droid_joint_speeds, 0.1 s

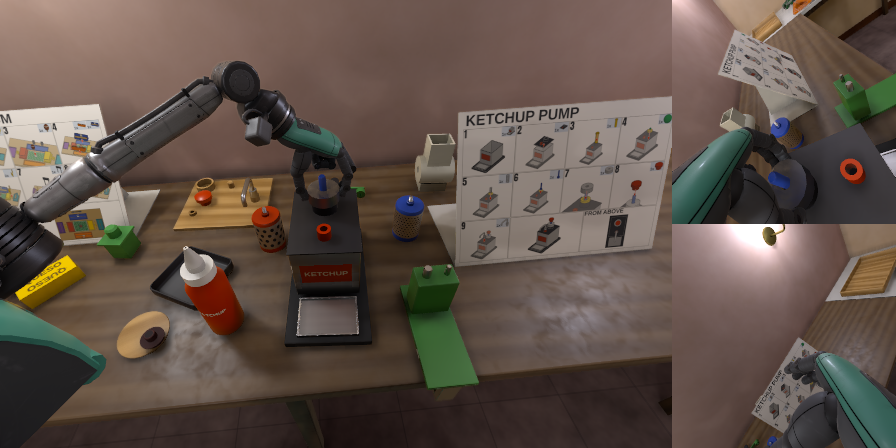R joints 81 72 -12 115 91 -90 109, 421 -265 584, 45 82 -37, 79 -55 -26, 96, tips 15 -12 123, 21 106 124, 4 106 125, -13 107 122, -28 104 102. L joints 54 59 -40 102 87 -72 -22, 512 227 178, -1 -1 -100, -59 81 0, 51, tips 15 -12 124, 24 -78 125, 6 -78 125, -10 -41 62, -21 -40 56. Torso joints 263. Base. Head 22 39. Camera 124 32 519, 65 29 -70, 37 -93 -4

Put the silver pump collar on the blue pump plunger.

[0.00, 0.01, 0.01, 0.01, 0.01, 0.00, 0.01, 0.00, 0.000, 0.000, 0.000, 0.000, 0.000, 0.000, 0.000, 0.000, 0.000, 0.000, 0.000, 0.000, 0.000, 0.000, 0.000, 0.40, -0.59, -0.11, -0.97, 0.58, -1.08, -2.01, 0.63, -0.008, 0.017, 0.000, 0.002, -0.014, 0.009, 0.005, -0.015, 0.008, 0.000, 0.001, -0.023, -0.004, 0.000, -0.015, 0.000, 0.000, 0.000, 0.00, 0.00, 0.00]
